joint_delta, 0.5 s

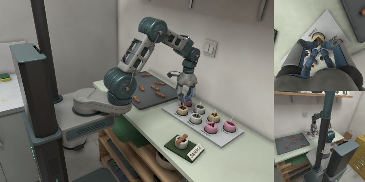R joints 53 -51 29 98 0 53 -6, 570 -148 110, 0 0 -100, 100 7 0, 18, tips 0 -19 158, 19 0 158, 0 19 157, -19 0 158. Torso joints 589. Base. Camera -273 -868 713, 51 72 -47, 82 -57 3

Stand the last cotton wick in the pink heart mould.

R401478472493489532631501t500499500i501500500m500500500r500500500 B500500500
